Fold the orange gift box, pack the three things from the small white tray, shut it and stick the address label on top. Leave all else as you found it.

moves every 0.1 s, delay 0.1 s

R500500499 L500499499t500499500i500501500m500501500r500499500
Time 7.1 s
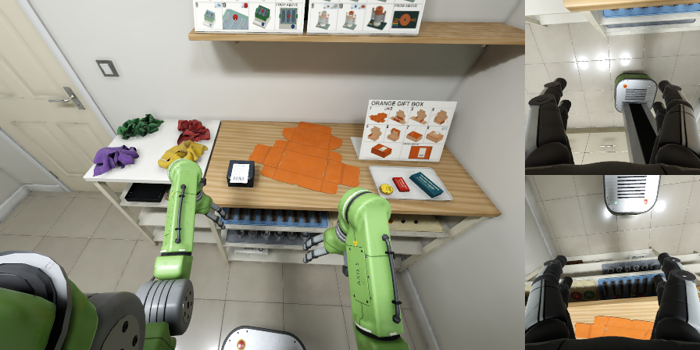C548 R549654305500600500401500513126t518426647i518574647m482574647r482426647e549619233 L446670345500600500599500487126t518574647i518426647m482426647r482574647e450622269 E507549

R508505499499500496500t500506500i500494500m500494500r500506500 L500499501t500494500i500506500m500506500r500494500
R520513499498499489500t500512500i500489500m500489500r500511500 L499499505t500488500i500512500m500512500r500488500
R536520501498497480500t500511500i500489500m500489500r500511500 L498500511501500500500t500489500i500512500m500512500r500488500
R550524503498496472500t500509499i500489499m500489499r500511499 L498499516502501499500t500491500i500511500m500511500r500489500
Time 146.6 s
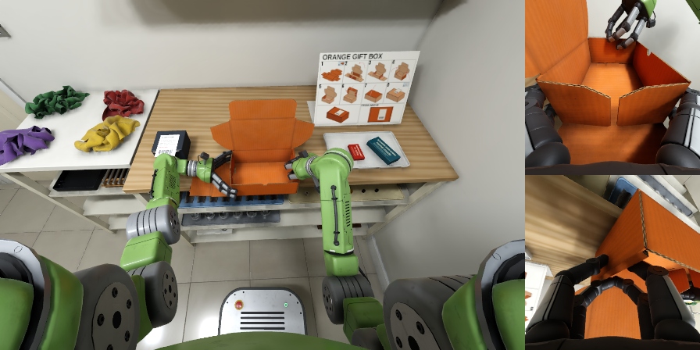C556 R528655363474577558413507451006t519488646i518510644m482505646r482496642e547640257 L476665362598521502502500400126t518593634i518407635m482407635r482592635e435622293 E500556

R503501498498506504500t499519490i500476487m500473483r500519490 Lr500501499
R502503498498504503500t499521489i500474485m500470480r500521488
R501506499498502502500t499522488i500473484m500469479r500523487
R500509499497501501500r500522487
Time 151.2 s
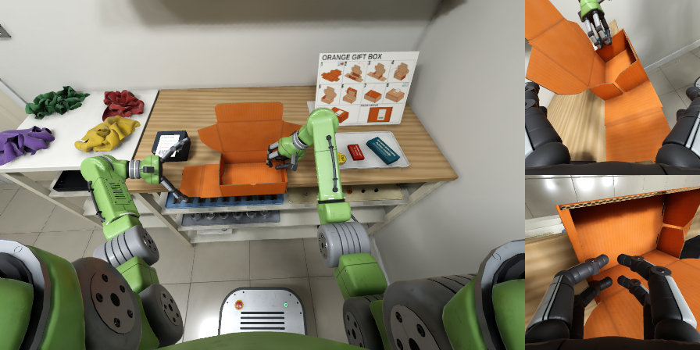C555 R509655368454588512412454505008t519491644i518515646m482515646r482497641e544622289 L436647353591533525496566425126t518601627i518399629m482398629r482602629e425622277 E500556

R495539501t500493502r500488504 L484499493520502505500
R501518501t500497501r500495502 L485496490520502506500
R503510498r500499500 L487495486519502506500
R503508495 L493495489512501503500
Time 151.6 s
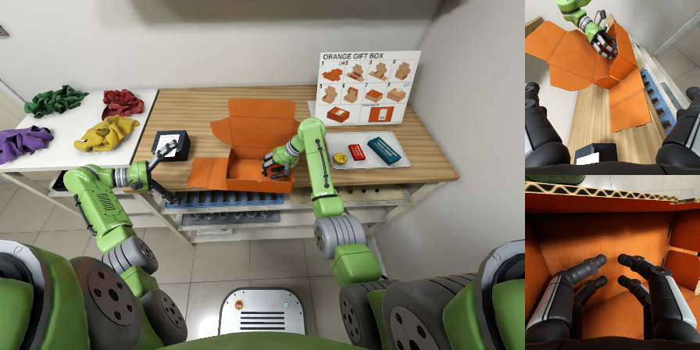C556 R507668365453588504412453508014t519486646i518515646m482516646r482485646e544624286 L429646347589532532488585449126t518601627i518399629m482398629r482602629e425624269 E500556

L499498496504501501500
R502507497500500501500
hold
Rt500495502r500496501 L501500500
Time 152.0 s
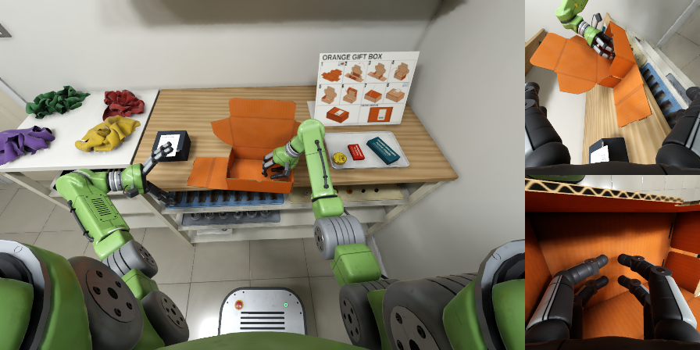C556 R507669366454589504412454508012t518487645i518515646m482516646r482486646e544625288 L427645347589531534486588455126t518601627i518399629m482398629r482602629e425624270 E500556

Rt500494502 Lt500496504i500503503m500504504r500496504
Rt500493502 Lt500487511i500512509m500513510r500486510
Rt500493503r500495502 Lt500479516i500522515m500523515r500477515
Rt500492503 Lt500478515i500524514m500524514r500476514
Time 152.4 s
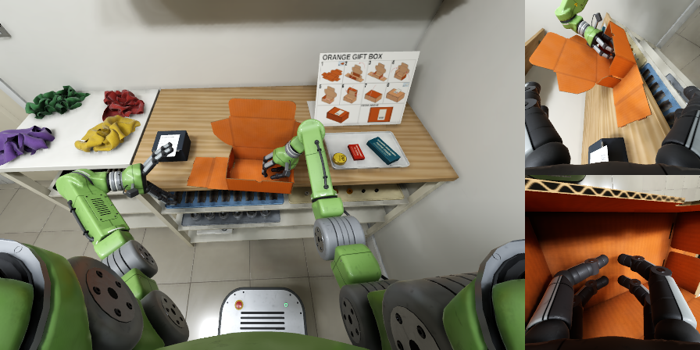C556 R507669366454589504412454508012t518487645i518515646m482516646r482486646e544625288 L427645347589531533486588455126t518593634i518405634m482405635r482595635e425624270 E500556

Rr500494502 Lm500517509
Rt500491503
Rr500494502
Rt500490503 Lt500499501i500501501
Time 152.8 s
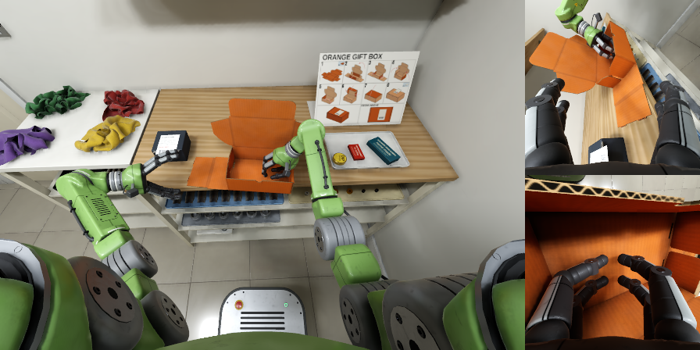C556 R507669366453588504412453508013t518487645i518515646m482516646r482485646e544625288 L427645347589531533486588455126t518574646i518425646m482425646r482575646e425624270 E500556

R502507498t500490504r500494503 L503500502498499500500t500496501i500505501m500505501r500495501
Rt500489504r500493503 L507501510488495500500t500491500i500511500m500510500r500490500
L512503518478491499500t500489499i500513500m500512500r500487500
Rt500489504 L515503522473488499500t500490500i500511500m500511500r500488500
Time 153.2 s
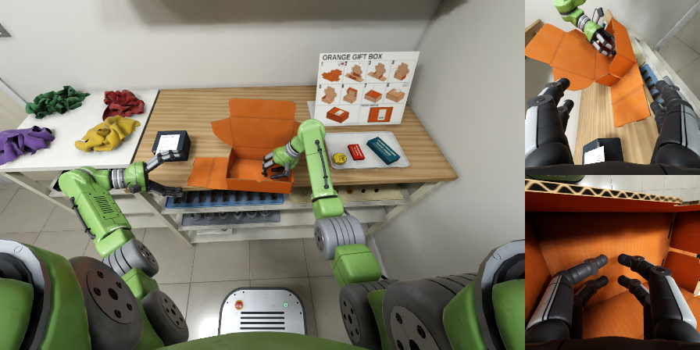C556 R507669367453588504412453508013t518486646i518515646m482516646r482485646e544625288 L430646351587536534490580440114t518566647i518436647m482435647r482565647e426624272 E500556

Rt501488504 L515504523473487499500t500492500i500512500m500511500r500488500
Rr500493502 L514504523473486499500t500494500i500512500m500512500r500488500
L514504522473486499500t500495500i500510500m500510500r500495500
Rt500487504r500492502 L514503522474485499500t500494500i500505500m500504500r500495500
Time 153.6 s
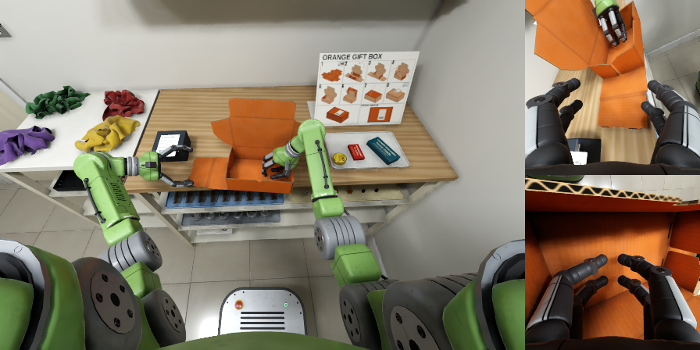C556 R507669367453588504412453508013t519486646i518515646m482516646r482485647e544625288 L435648360582548533506550413092t518557647i518449647m482448647r482552647e428621277 E500556

L515503522475484500500t500493500m500503500r500497500
L515503522476483500500t500499500i500508500m500508500r500491500e506496512
Rt500486504 L515504522476482500500t500486500i500527497m500529497r500472497e506495513
L514504522477481500500t500498500i500499500m500500499r500500501e506494514
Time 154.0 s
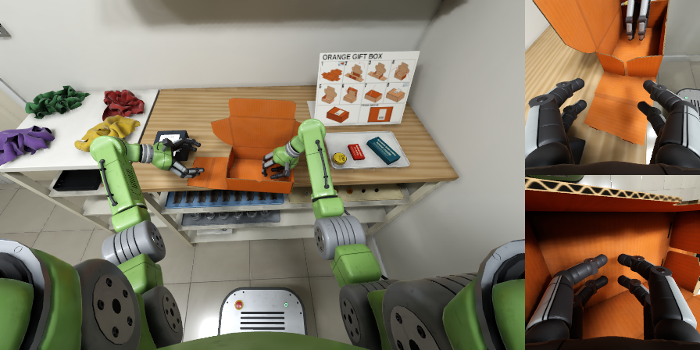C556 R507668367453588504412453508014t519486646i518515646m482516646r482485647e544624288 L441650370574559532528516405076t518551647i518459646m482458647r482542646e430618282 E500556

L514503522477481500500t500498499m500493500r500507500
Rt500485504 L514503522478480500500i500485501
Rr500492502 L515503523478480500500
L515504522479479500500t500501500
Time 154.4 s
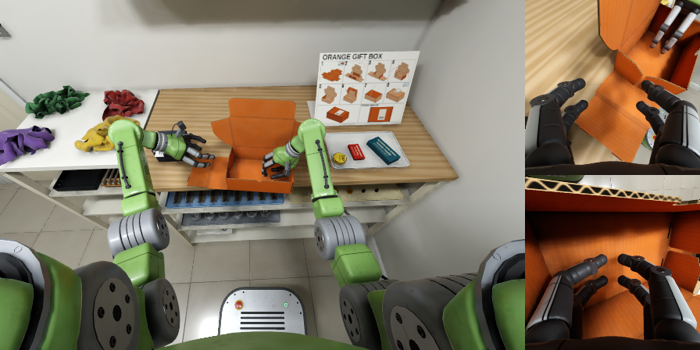C556 R507668367453588504412453508014t519485646i518515646m482516646r482484647e544625288 L446652379566569530554485417081t518548646i518452647m482452647r482548647e433614289 E500556

L515504522480478500500
L515504522480478500500
L513505520482480501500
L508509512490488501500
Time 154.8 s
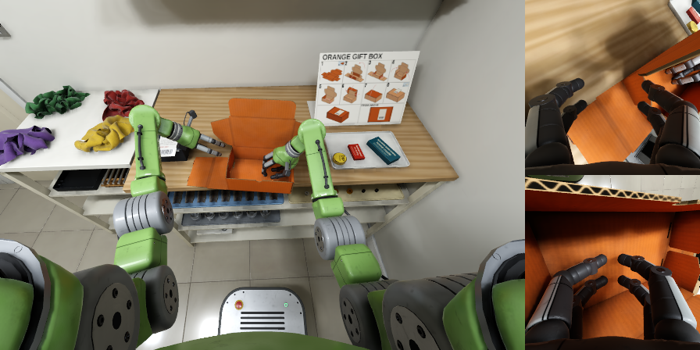C556 R506668366453588504412453508014t519485646i518515646m482516646r482484647e544625288 L452654388557578527575464445082t518549646i518451647m482452647r482549646e436608297 E500556

Rt499486504 L504513503497495501500
L501515499
L501516499t500499500
Rr500492502 L501515499
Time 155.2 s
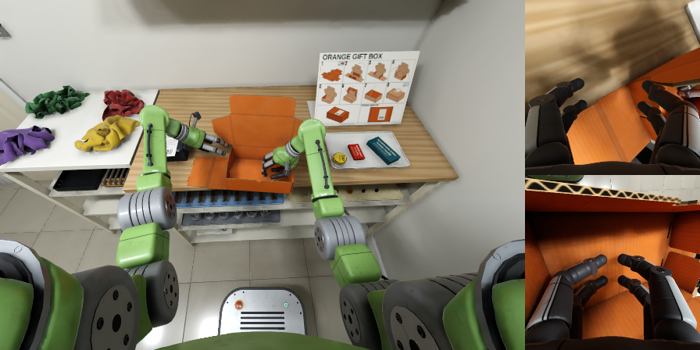C556 R506668366453588504412453508014t518485646i518515646m482516646r482484647e544625288 L452660389555579527578463449082t518549646i518451647m482452647r482549646e436609298 E500556

L501514497
L500508493
L499503488
L498501485
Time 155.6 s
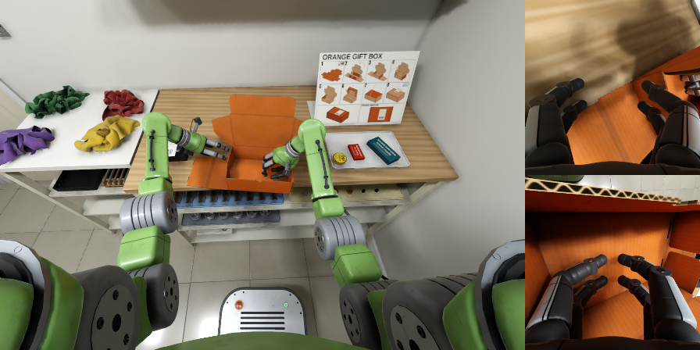C556 R506668366453588504412453508014t518485646i518515646m482516646r482484646e544625288 L452664386555579528578464449082t518549646i518451647m482452646r482549646e437612295 E500556

L497501484
L497502484m500499500
L497502485
L496502485
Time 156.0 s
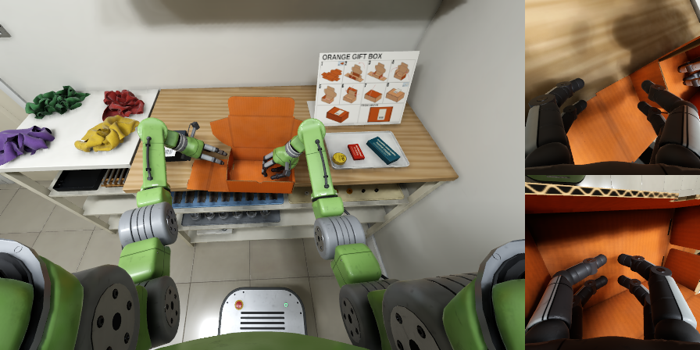C556 R506668366453588503412453508015t519485646i518515646m482516646r482484647e544624289 L451664381555579528578464448082t518549646i518451647m482451647r482549646e437614290 E500556

L497502486
L498502490
hold
Lm500498500
